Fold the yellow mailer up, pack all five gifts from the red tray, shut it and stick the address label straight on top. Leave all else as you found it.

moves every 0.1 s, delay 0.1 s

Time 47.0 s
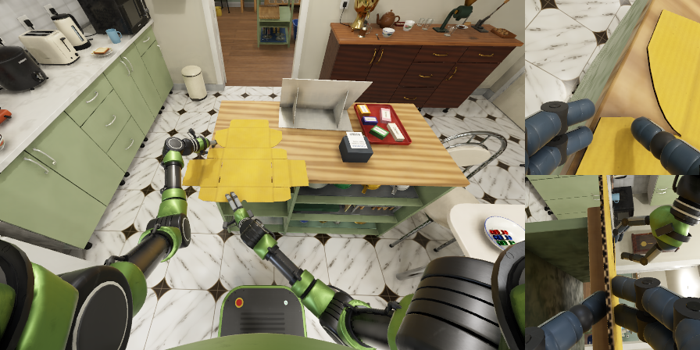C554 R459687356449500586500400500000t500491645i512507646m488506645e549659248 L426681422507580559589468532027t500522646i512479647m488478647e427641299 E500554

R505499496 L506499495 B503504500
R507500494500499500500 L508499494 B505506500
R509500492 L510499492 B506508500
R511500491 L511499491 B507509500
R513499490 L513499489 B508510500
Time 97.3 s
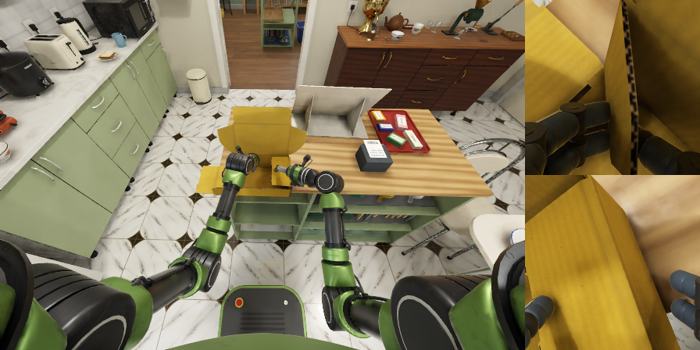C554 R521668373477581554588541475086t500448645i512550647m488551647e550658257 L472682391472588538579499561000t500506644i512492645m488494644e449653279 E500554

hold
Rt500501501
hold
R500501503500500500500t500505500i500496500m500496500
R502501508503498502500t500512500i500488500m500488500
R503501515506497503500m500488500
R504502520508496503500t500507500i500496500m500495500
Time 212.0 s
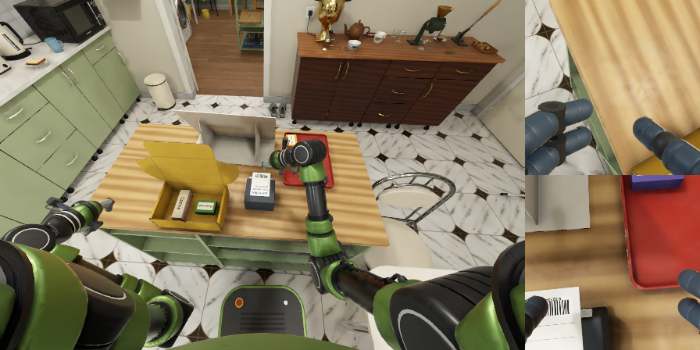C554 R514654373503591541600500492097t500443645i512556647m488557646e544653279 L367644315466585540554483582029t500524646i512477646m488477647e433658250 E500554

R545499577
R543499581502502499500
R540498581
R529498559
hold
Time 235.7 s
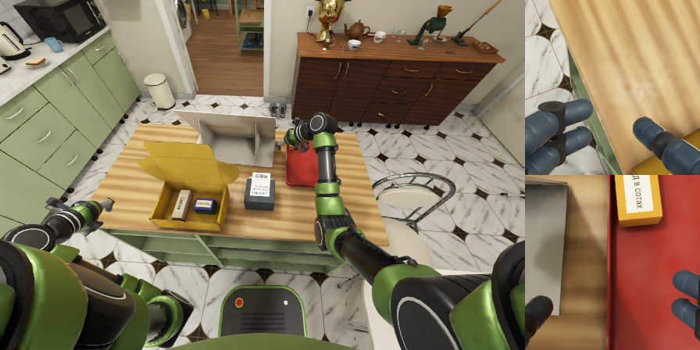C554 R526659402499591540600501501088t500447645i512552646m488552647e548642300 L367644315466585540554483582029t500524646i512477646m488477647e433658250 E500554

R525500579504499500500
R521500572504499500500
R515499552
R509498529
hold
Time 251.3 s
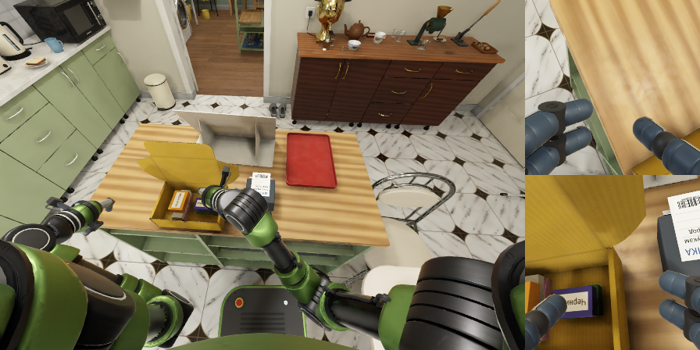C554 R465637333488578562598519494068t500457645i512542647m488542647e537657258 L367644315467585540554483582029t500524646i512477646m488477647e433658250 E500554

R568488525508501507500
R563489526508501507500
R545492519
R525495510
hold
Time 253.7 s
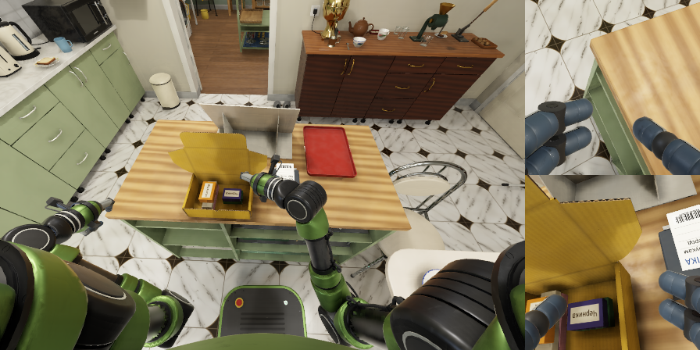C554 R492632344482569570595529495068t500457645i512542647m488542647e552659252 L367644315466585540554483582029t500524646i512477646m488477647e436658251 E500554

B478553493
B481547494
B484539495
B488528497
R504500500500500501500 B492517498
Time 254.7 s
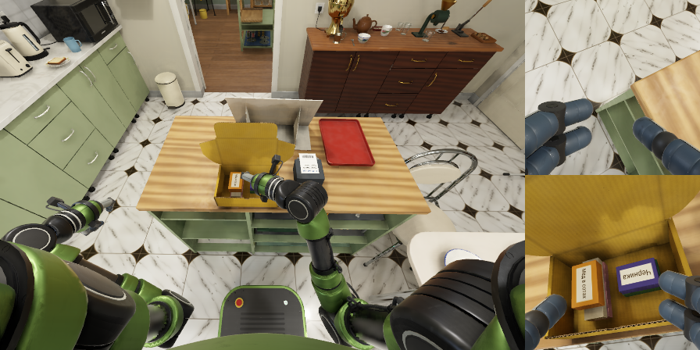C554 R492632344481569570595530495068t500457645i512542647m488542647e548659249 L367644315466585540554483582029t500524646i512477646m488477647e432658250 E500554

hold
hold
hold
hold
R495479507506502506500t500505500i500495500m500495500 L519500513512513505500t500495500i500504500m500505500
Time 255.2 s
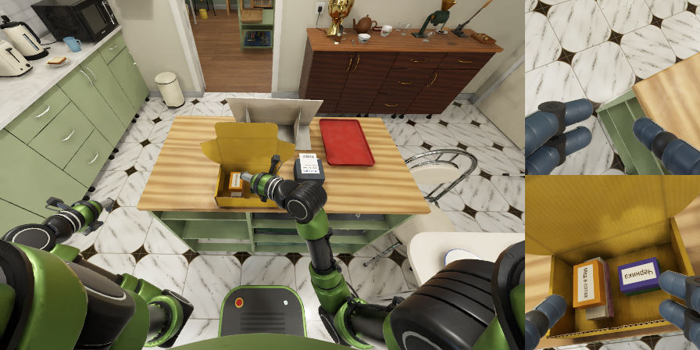C554 R492632344482569570595530495068t500457645i512542647m488542647e549659250 L367644315466585540554483582029t500524646i512477646m488477647e433658250 E500554

R488460515511504512500 L537501528525526509500
R483447523515505516500t500505500 L551502537535536512500t500494500i500504500m500505500
R482444529515504516500t500505500i500495500m500495500 L557502541539539513500i500504500m500504500
R483446537513504514500t500503500i500498500m500498500 L559502541539539513500t500495498m500503499
R484448545512504513500t500514497i500489498m500489498 L560502541538538512500t500488495i500509497m500509497
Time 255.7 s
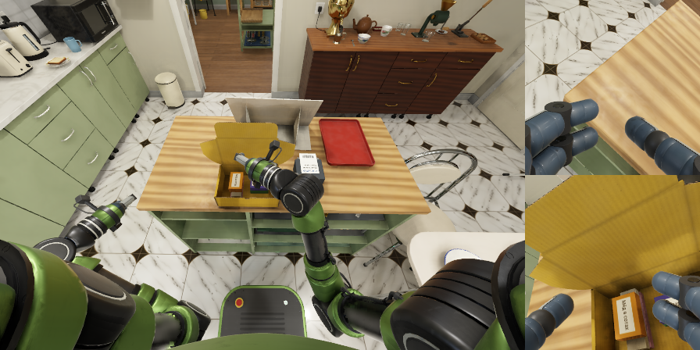C554 R487616352475555580589546496057t500463645i512537647m488537647e545658256 L383645329480561577583469546018t500518646i512482646m488483647e445658244 E500554

R486452552510503511500t500505499i500496499m500496499 L561502539536535511500t500499500i500502500m500501500
R488458556508502509500t500516497i500487498m500487498 L562502538534533510500t500503502m500499501
R489468557t500494502i500503501m500503501 L563502536530530509500t500506503
R491478557504501503500 L564501535527527509500
R492487556t500490502i500506501 L565501534523524508500
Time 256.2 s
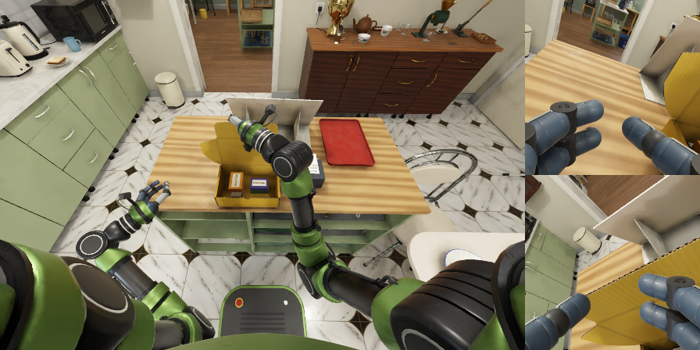C554 R481599374472542586582557499039t500473644i512529646m488528646e536653275 L408645345515519597596475490014t500516646i512485646m488485646e449658240 E500554

R493492552 L566501534520521507500
R496496537 L566501533516517505500
L567501532512513504500
L568500530509510503500
R501498500 L570499528
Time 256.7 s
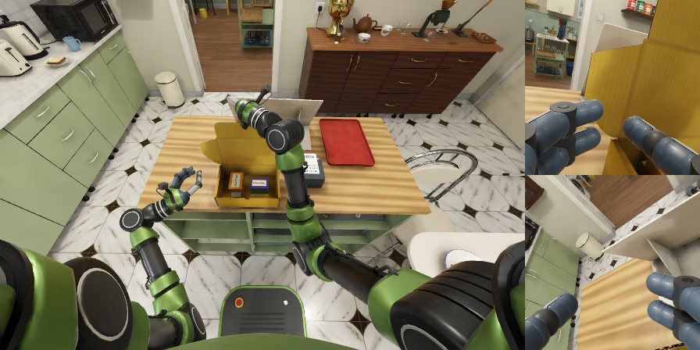C554 R478596390472541587582557499051t500465646i512533647m488533647e532647288 L435645359538498592592488462015t500517646i512485646m488484647e444658241 E500554

L574499525503504502500
R501500499 L578500523
R501508497 L577500521
R500515494 L571500519
R500515485 L557499521
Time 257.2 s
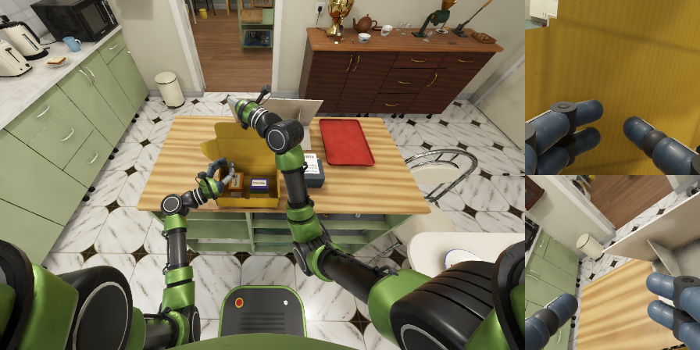C554 R478597390472541587582557499051t500465646i512533647m488533647e532647288 L464645369542495591590491458015t500517646i512485646m488484647e441659242 E500554

R500511477 L542499523
R500508471 L528498524
R500511470 L518499522
R499515471 L511499516
R499520473m500504500
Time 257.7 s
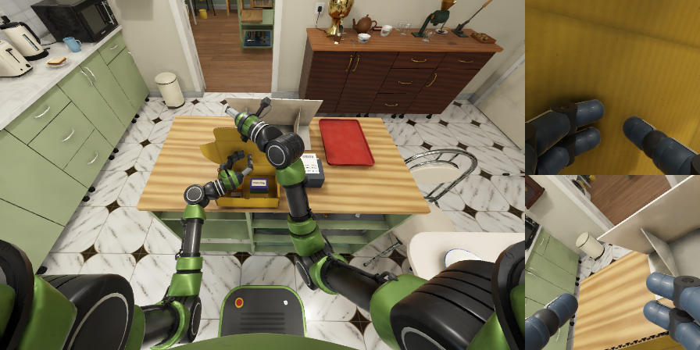C554 R478601383472540587582557500049t500465646i512533647m488530646e534651281 L477645378542495591590491458014t500517646i512485646m488484647e440659249 E500554

R499524477499500501500m500506501 Li500498501
R498528480m500510501
R498531484m500511502 Lm500498501
R499533488m500512502 Lm500499500
R499532490m500512502
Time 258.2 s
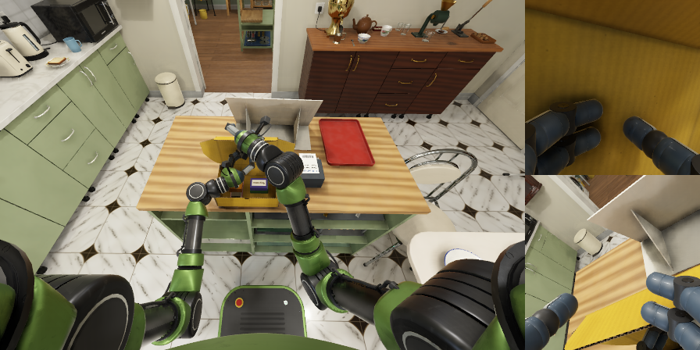C554 R478610373472541587582557499049t500465646i512533647m488529646e538655270 L479645380542495590590491457015t500517646i512484646m488484647e440659252 E500554

R500532493m500512501
R501532498m500511501
R501530502m500510501
R501523503
hold
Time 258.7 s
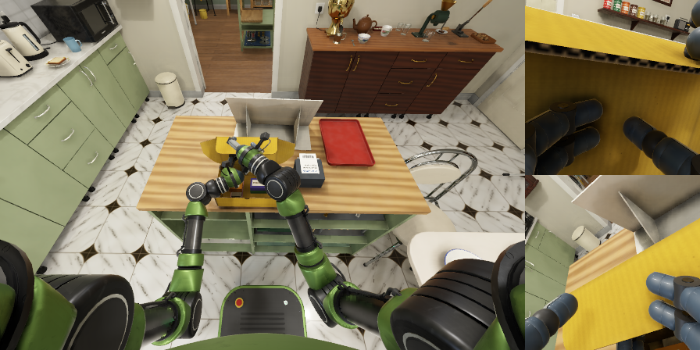C554 R478622371472541587582557499052t500465646i512533647m488535647e542657261 L479645380542495590590491457015t500517646i512484646m488484647e440659252 E500554

hold
R501503500m500507500
hold
Rm500506500
hold
Rm500506501
R501501497t500496500i500505500m500511501 L499499497t500504500i500496500m500496500
R505503484t500494500i500506500m500513500 L492499489t500513500i500488500m500488500
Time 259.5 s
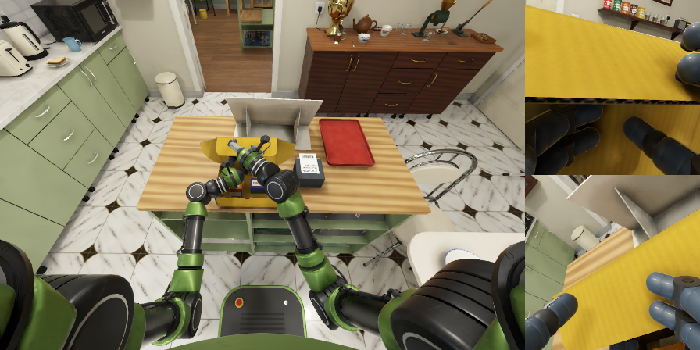C554 R478624372472541587582557499052t500465646i512533647m488534646e543658259 L479645380542495590590491457015t500517646i512484646m488484646e440659251 E500554

R511506469m500514500 L483500478t500521500i500480500m500480500
R522510460500499499500m500513500 L477500470t500520500i500480500m500480500
R535514460500498498500 L472499465500500500500
R552519465499494494500m500502500 L466498464496500500500
R566523472499489489500i500503500m500494500 L459498465491500501500
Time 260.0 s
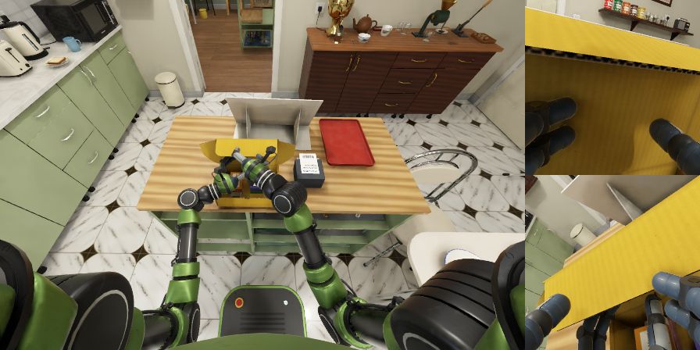C554 R484627361472541587582557500066t500460646i512537646m488548647e550659248 L472645372542495590590491457057t500538646i512464647m488463647e440659244 E500554

R572524481499485486500m500492500 L448496471482501503500
R571524491499483484500i500501500m500493500 L440495478473502504500i500499500
R563523507500482484500 L438495492467502505500
R555524522500483485500 L441496507465501506500
R552523539499484485500 L443498522465501506500
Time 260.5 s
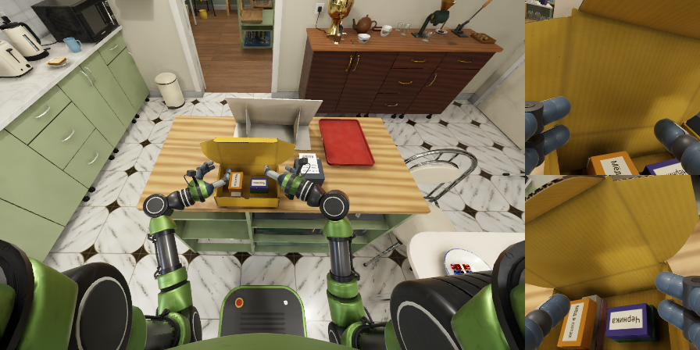C554 R508636355465547581589543513064t500460646i512540647m488541647e551658238 L454644362544515589590485458062t500540646i512461647m488461647e441659243 E500554

R550522547499485486500m500499500 L447500531466500506500
R538515537499490490500 L461499526475500504500
R523507520499494494500
hold
hold
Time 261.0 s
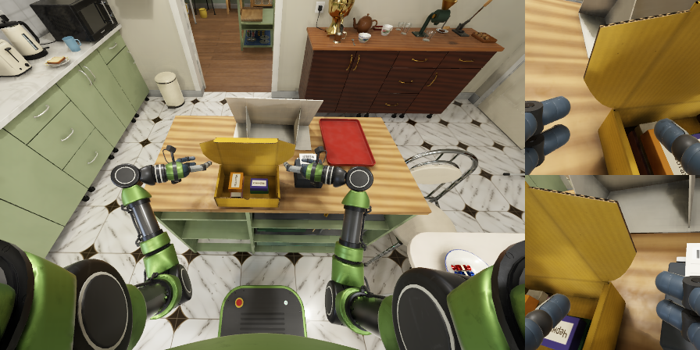C554 R527645368458555572591527532063t500460646i512540647m488540647e552658257 L434645370543554572590474466062t500540646i512461647m488461647e430656265 E500554

hold
R500500500
hold
L500500500
R499500500 L500500499
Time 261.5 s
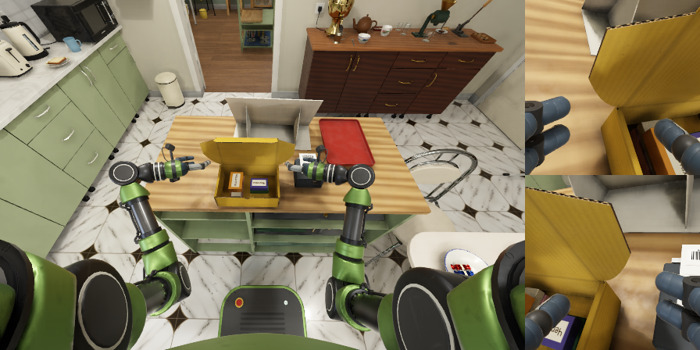C554 R528645369458555572591526533063t500460646i512540647m488540647e553658259 L433645370543555572590474466062t500540646i512461647m488461647e429656267 E500554

R499500500 L500500499
hold
hold
hold
hold
hold
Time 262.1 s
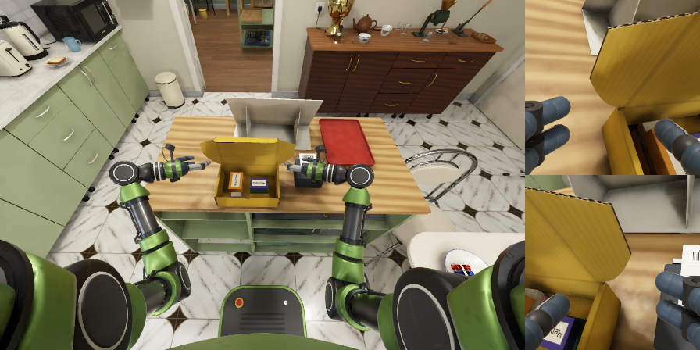C554 R527645370458555572591526532063t500460646i512540647m488540647e553658259 L433645370543555572590474466062t500540646i512461647m488461647e429656267 E500554

R501501520500494500500 L500501520500506500500
R500502540500488500500 L501502540500513500500
R496503550500486500500 L504503550500515500500
R489503545500487500500 L510503546500514501500
R479501530500490500500 L520501531500511501500
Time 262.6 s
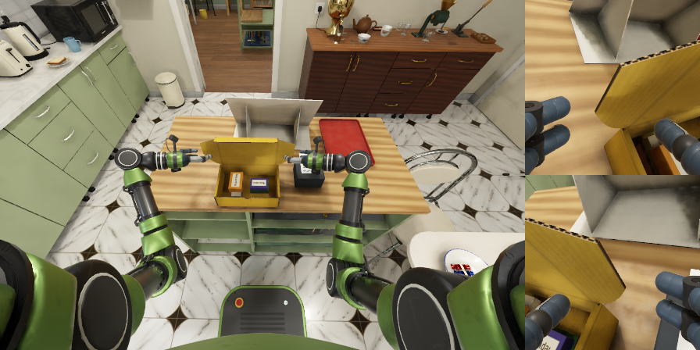C554 R527646380452555568587526541063t500460646i512540647m488540647e555655272 L433646380550555567586474457062t500540646i512461647m488461647e425652278 E500554

R472498515 L527498515
R474498502500501500500 L527497502501499500500
R480498494500510500500 L521498495501491500500
R487500490500522500500 L515500490500479500500
R491500487501531500500 L510500487500469500500
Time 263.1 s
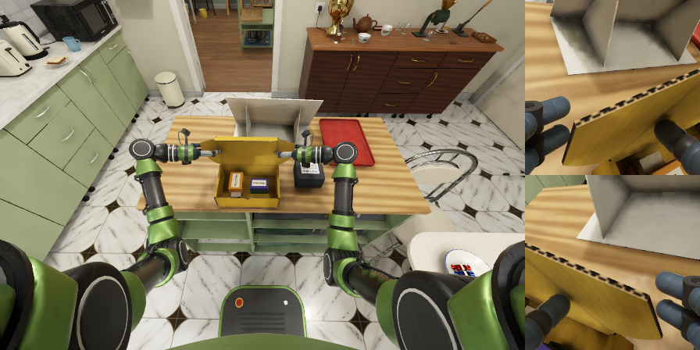C554 R518646386448556565585526545063t500460646i512540647m488540647e554653278 L442646387553555564584474452062t500540646i512461647m488461647e426650284 E500554

R493499486501536500500 L508499485500464500500
R494498484501537500500 L506498485501463500500
R494498485501536500500 L507498485501463500500
R492498486501536500500m500498500 L508499486501463500500
R489498487501536500500 L512499486501463500500t500501500m500502500
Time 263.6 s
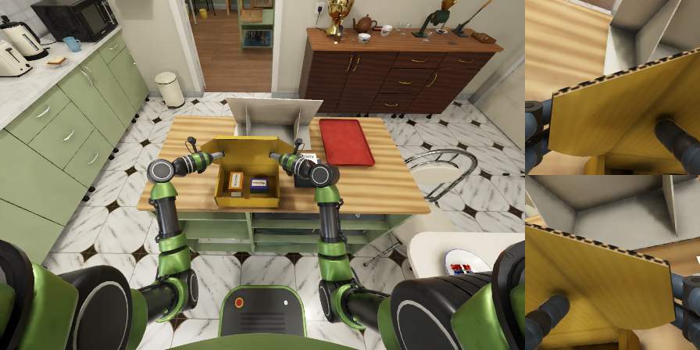C554 R515647382487557581597525498064t500459645i512540647m488541647e549658260 L445646383515556581597475499063t500540646i512461647m488459647e436657264 E500554

R484498487501536500500m500497500 L516499487501464500500
R478497488502533501500 L522499488501467500500m500503500
R472497490502529501500m500496499 L527498489502471499500
R468497493502522501500 L532498492502478499500m500504500
R467497496502516501500m500494499 L533498494502484499500
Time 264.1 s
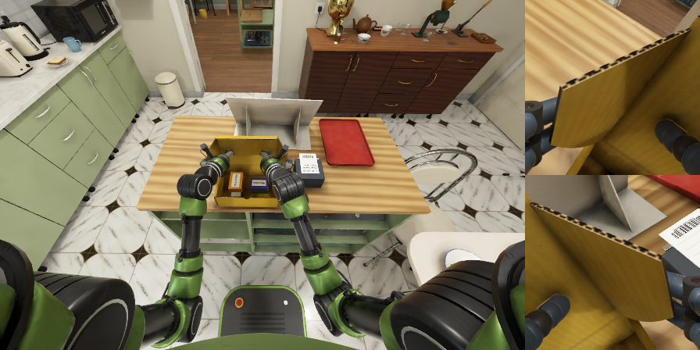C554 R510647378522556580587525458065t500460645i512540647m488543647e546658256 L450647379480556580588475540063t500540646i512461647m488458647e440659250 E500554

R475498498501510500500 L526498497m500505500
R485498498m500494500
Rm500493500 Lm500505499
Lm500505499
Lm500505499
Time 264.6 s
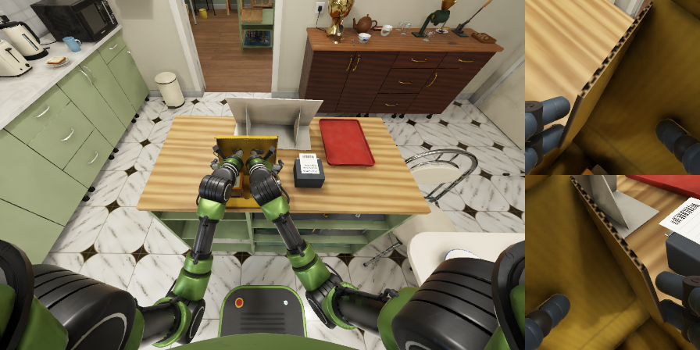C554 R501646376533555576580525446063t500460646i512540647m488540647e541657260 L458646377469555577582474551063t500541646i512461647m488460647e441659250 E500554

Lm500505499
hold
hold
hold
R503499483500498501500t500497500i500503500m500500499 L497499482500502500500t500503500i500496500m500499500
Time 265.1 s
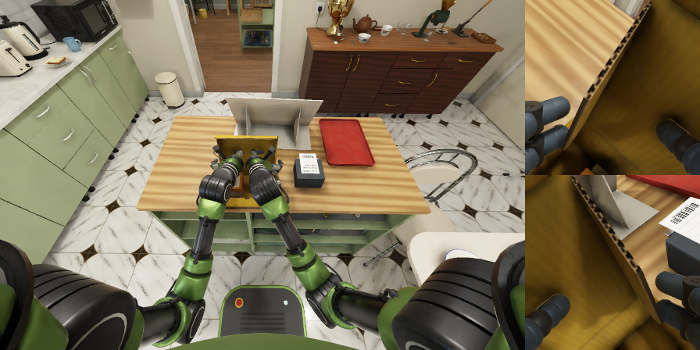C554 R501646377533555576580525446063t500460646i512540647m488539647e541657260 L459646377469555577582474551063t500541646i512461647m488461646e441659250 E500554

R508499466500495501500m500501500 L491499466500505500500
R521498451500490500500t500497500m500502500 L477498451500510500500i500497500m500498500
R535496446500485500500m500502500 L463496446500514501500m500499500
R550494453500482499500m500503500 L451494454500518501500m500498500
R559493464500479499500 L444492467500521501500m500498500
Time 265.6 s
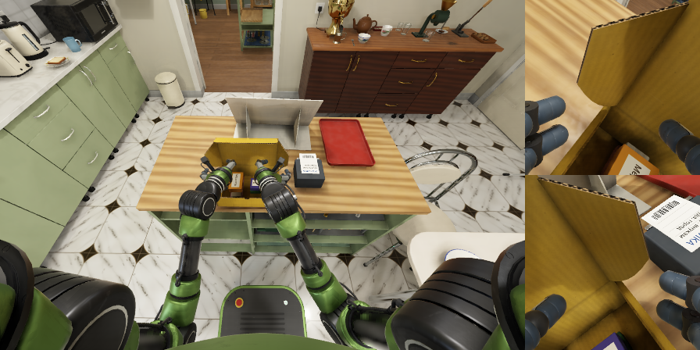C554 R508646362524556580586526456068t500457646i512542647m488540646e550659248 L451646363478556580587474542068t500544646i512457647m488460646e438658237 E500554

R563492483500479500500 L441490487500522500500
R562490502499479502500 L438488505500521499500
R550489519494482507500 L445489520493517495500m500499500
R537489530485486511500 L455491530483512492500
R525490537473490515500 L469492538471508488500
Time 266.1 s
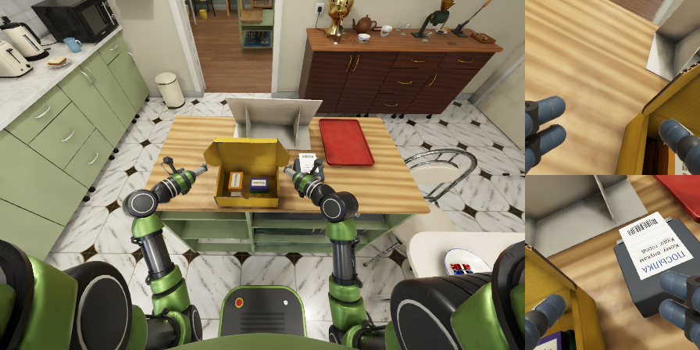C554 R531643360499560580594528480069t500456646i512543647m488542646e551658235 L429643361502559581595472517069t500544646i512457647m488458646e442659242 E500554

R518492541462492517500 L480493542461507485500
R512492541456494518500 L491492542455507483500
R507492539455494518500 L499492541454507482500
R499492538454493518500 L507492540453507482500
R492492540454493519500 L514492540453507481500
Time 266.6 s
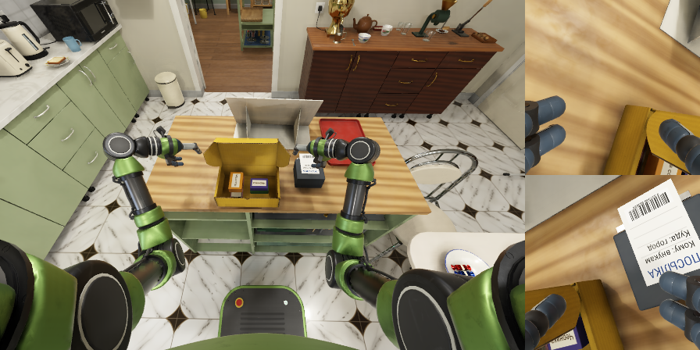C554 R536642375474589539588538472069t500456646i512543647m488542646e555653276 L424642376526589538589463525069t500544646i512457647m488458646e423650282 E500554

R485493539459493517500 L520492538458507483500
R479494535468495514500 L522494534467505487500
R472497525479497509500 L527497525479503492500
R466500514489499505500 L532500513
R460503500 L540503499
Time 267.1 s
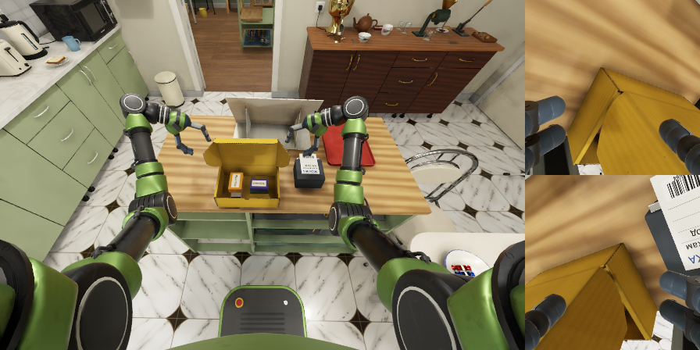C554 R528640387455589492583539460069t500456646i512543647m488542646e559636306 L432640389545589490584461537069t500544646i512457647m488458646e417629310 E500554

R455506489 L546505487
R462506486 L540506484
R476504490 L526504488
R489502495
hold
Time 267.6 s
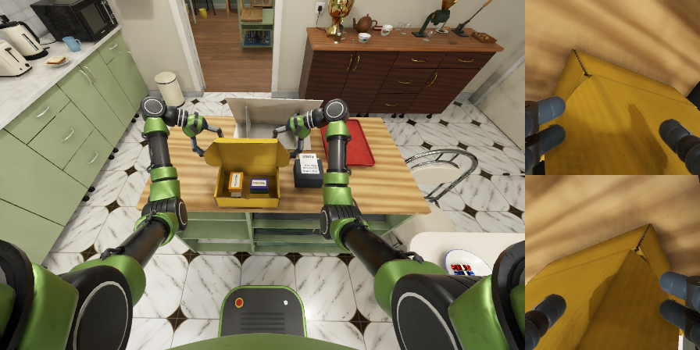C554 R514642386454588490583538459069t500456646i512543647m488542646e552637306 L446642387546588489584461538069t500544646i512457647m488458646e424633308 E500554

hold
L501499499
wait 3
R501498498 L501498498
hold
hold
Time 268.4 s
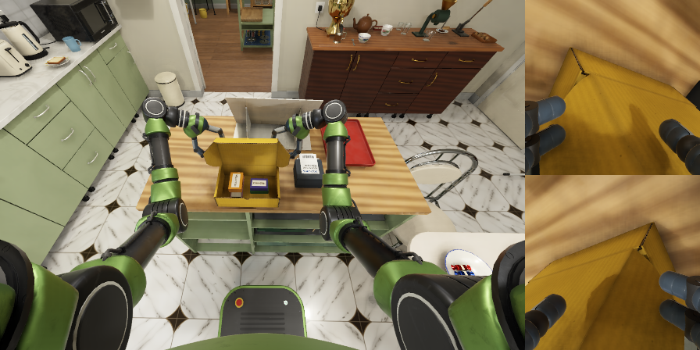C554 R513643385454588490583539459069t500456646i512543647m488542646e552637305 L447642386546588489584461538069t500544646i512457647m488458646e425634308 E500554

R501499498
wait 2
R500499498499501502500 L500499499499499499500
R499499495495506508500 L501499496494494492500
R497499492491513516500 L503499492490487484500
R496500488493517523500 L504500488491482478500
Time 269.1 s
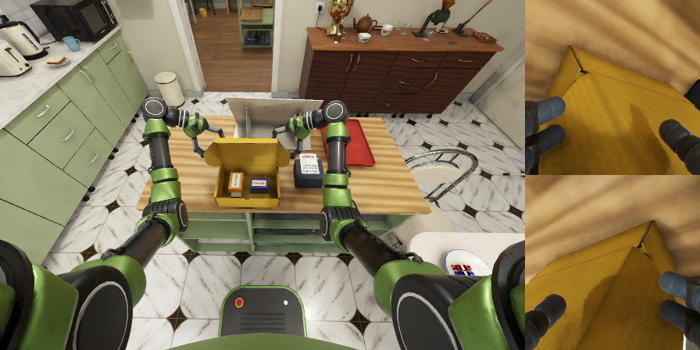C554 R513642385451587490581540457069t500456646i512543647m488542646e552638305 L447642386548587488582460540069t500544646i512457647m488458646e425634307 E500554

R495499486497519527500 L506499485496480474500
R494498484504518529500 L507498483504482472500
R493497483511517528500 L507497482512484471500
R493498481518514525500 L507498481518487474500m500501501
R494500479524510520500 L506500479523490477500
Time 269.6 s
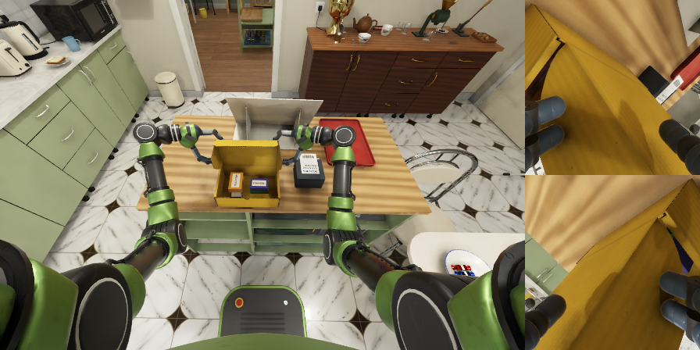C554 R510641380424564503551563441070t500456646i512543647m488544646e554649288 L450641381576565501553437557069t500544646i512457647m488457646e424645292 E500554

R496505475530504513500 L504504475528495485500
R498509472533500507500 L502509472533500492500
R499513470535499504500m500498501 L501513471535502496500
R500516471534498502500 L500517471535502498500m500502500
R500520473534498501500 L500520473534502498500
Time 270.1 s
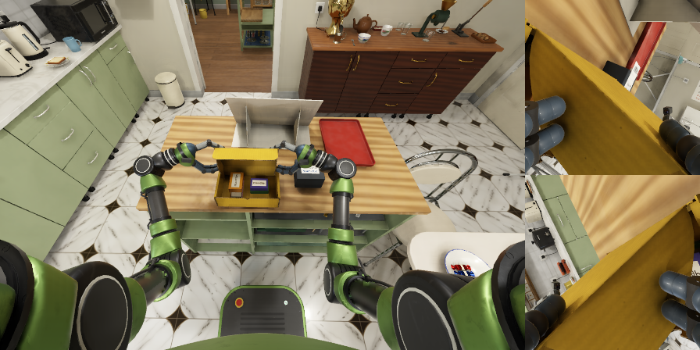C554 R508643372414543529534589469070t500456646i512543647m488544646e553656267 L452643372586543526535411530070t500544646i512457647m488456647e429654274 E500554

R500521475532498500500 L500521475532502499500
R501517479526499496500m500498500 L499517479526502503500
R503511484518500490500 L497512484519502508500
R504505488508500482500t500501500 L496505487509502516500
R504501490499500475500 L495500490499501524500
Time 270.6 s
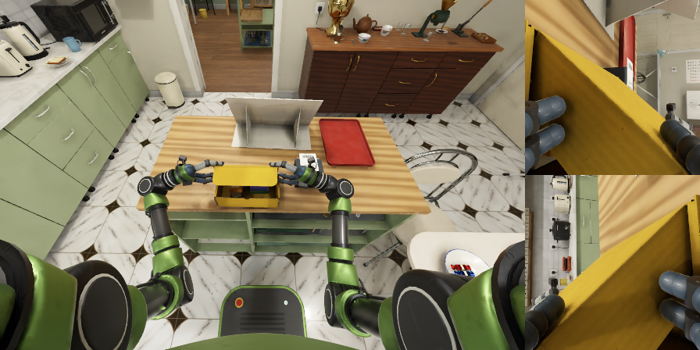C554 R509650363414531541536593505070t500455646i512543647m488543647e551658255 L451650364587531539536407494070t500544646i512457647m488457647e431656265 E500554

R504497492488500467500 L496497493488500534500m500502499
R504496495480501463500m500499499 L497496495481497540500t500499499
R504496498482502470500m500501500 L498496498483496532500m500500499
Rt500502500 L498497499m500499500
hold
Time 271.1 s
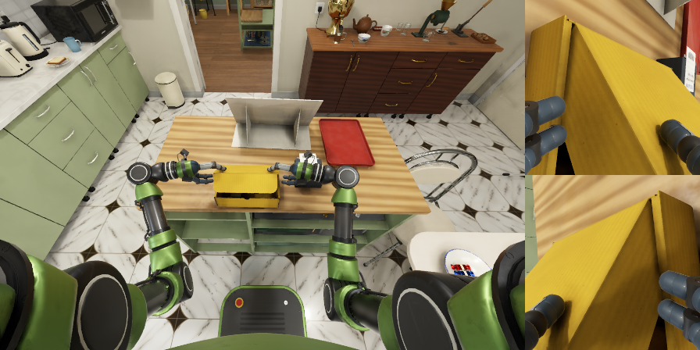C554 R510651360436568535572569496070t500455645i512543647m488541647e552658261 L449651361565569533572431502069t500544645i512457647m488459646e431656268 E500554

hold
Lt500498501
hold
R501497499500500500500t500498500i500505500m500505500
R503488504t500488500i500513500m500513500
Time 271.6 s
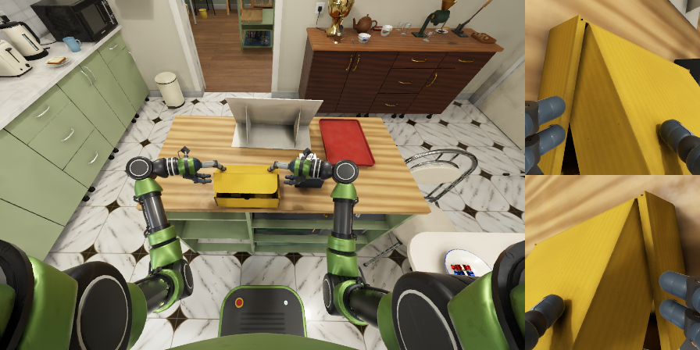C554 R511651360441574532576564493070t500455645i512543647m488543647e552657262 L449651361560574531576436506069t500544646i512457647m488458646e431655269 E500554

R505476509499500499500t500476499i500521500m500521499
R501470513495503495500i500519500m500519500
R495469513489506490500t500488499m500512499
R486471516480510482500t500497500
R480473518473514475500
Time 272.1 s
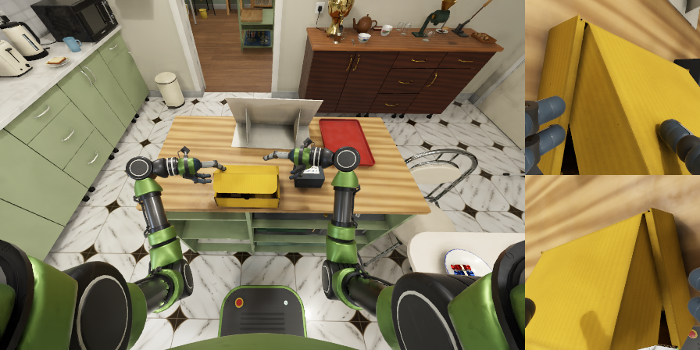C554 R511642364447580528580558485115t500433645i512565647m488565647e552655271 L449651361560574531576436506069t500544646i512457647m488458646e431655269 E500554

R476477521468516470500
R473483523466518468500
R469493525466518468500
R467503526467517468500
R466514525469516469500
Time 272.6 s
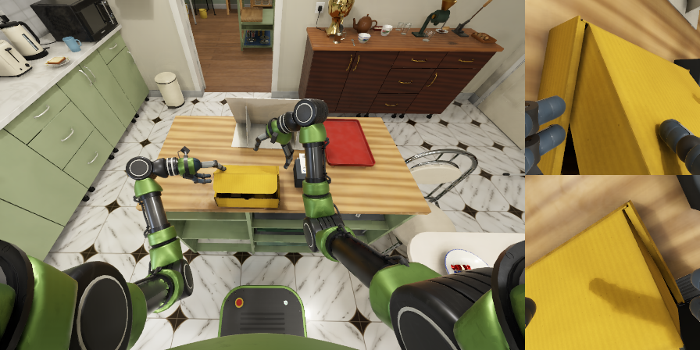C554 R502637373488599494587508451115t500433645i512565647m488565646e540641300 L449651361560574531576436506069t500544646i512457647m488458646e431655269 E500554

R468522524472515471500
R471528522475513474500
R475533520479512478500
R481536515482510483500
R489537504488506489500 Lt500499499
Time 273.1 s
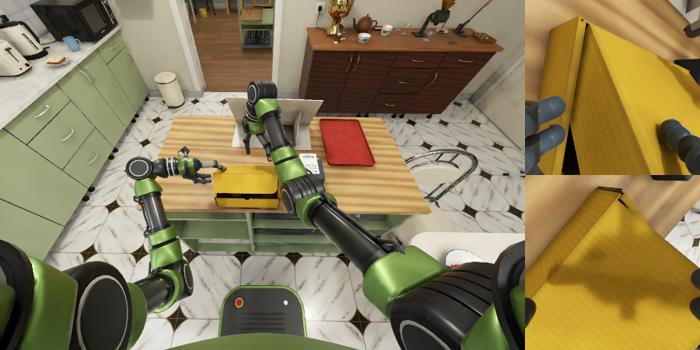C554 R490646382519588456569456443115t500433645i512565647m488565646e523618318 L449651361560574531576436506069t500544646i512457647m488458646e431655268 E500554

R495535494493503495500
R499530489494501499500
R501523488494500500500 Lt500498500
R501515492495500500500
R501508495
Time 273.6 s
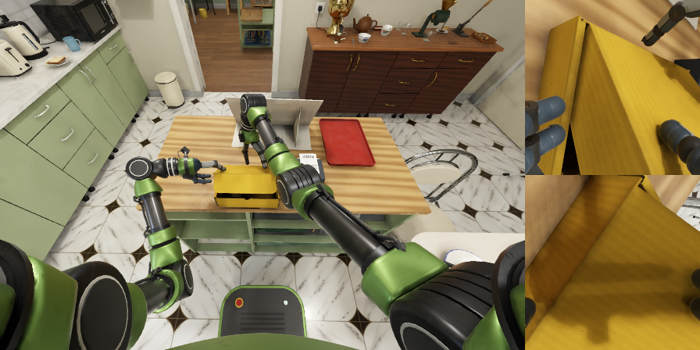C554 R488658380523580444563444446115t500433645i512565647m488565646e519612321 L449651361560574531576436506069t500544645i512457647m488458646e431655268 E500554

hold
hold
hold
Rm500498501 L500497499t500500501
L494489504
L487479505499500498500t500501500
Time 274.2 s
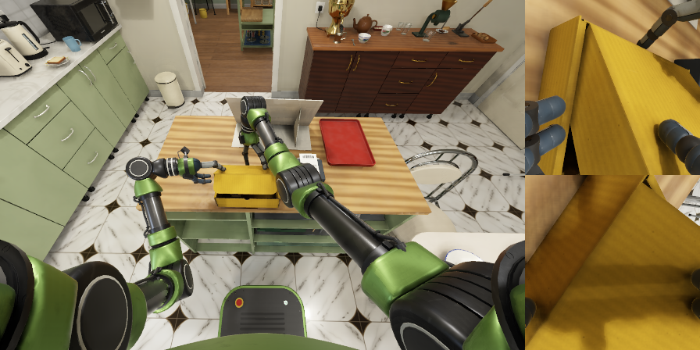C554 R488660379523578442563443448116t500433645i512565647m488567646e519611322 L449651361560574531576435506068t500543645i512457647m488458646e431655268 E500554

L481468489497499488500
Rm500497501 L482460469495497478500
L496458458495497474500
L516459457495497476500
Rm500496502 L539463460496498480500
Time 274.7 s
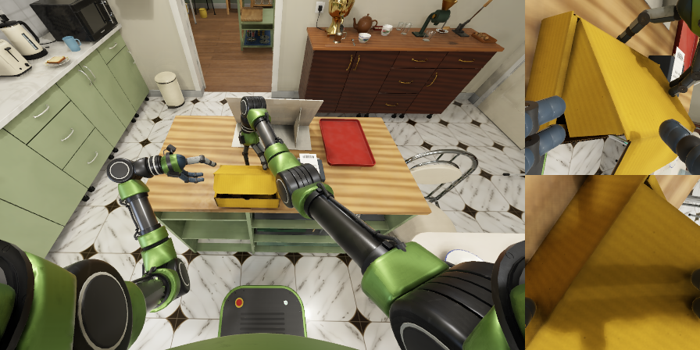C554 R488660379523578442563443448116t500433645i512565647m488567646e519611321 L443640356569566530566426510069t500544645i512457647m488458646e429655267 E500554

L554468462497498484500
L563477465498499489500
Rm500496501 L566486471499500493500
L569498482
L568507492
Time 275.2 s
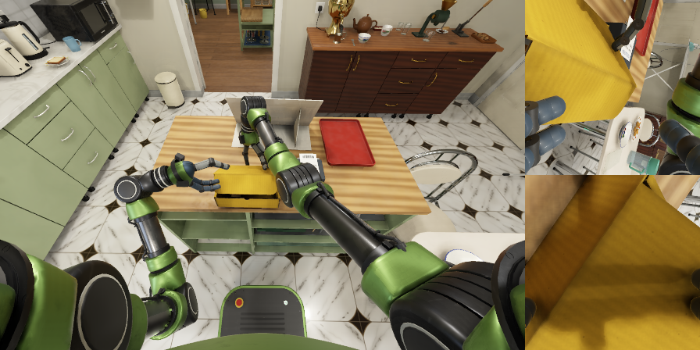C554 R488660379523578442563443448116t500433645i512565647m488566647e519611322 L460627342582549529547413515069t500544645i512457647m488458646e438658252 E500554

L551517501500500499500
R501501498 L529523506
L512523506
R501500497501500501500 L504519505
L502515503
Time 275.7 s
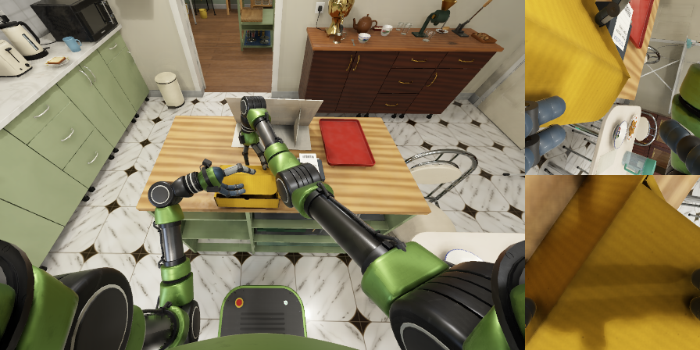C554 R488660379523578442563443448115t500433645i512565647m488566647e519611322 L481633341583547529545412515069t500544645i512458647m488458646e440659244 E500554

R501500498502500501500m500496500 L501513503
L501513503
L501513504i500498500
R501500498502500500500m500498500 L501513505
R501500498503500500500 L501513505i500496500
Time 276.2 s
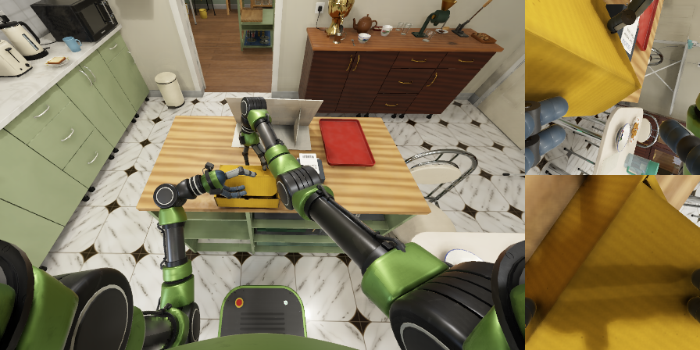C554 R488660379523579444564444447114t500433645i512565647m488563647e520612321 L481639342583547529545412515068t500544645i512460646m488458646e440659244 E500554

R501500497504500500500m500501500 L501513505i500495501
R501500497504500500500m500502500 L501513505i500494501
R501500497504500500500m500503500 L502513506i500493501
R501500498504500500500 L501513506i500493501
R500501497505500500500 L501513504i500493501
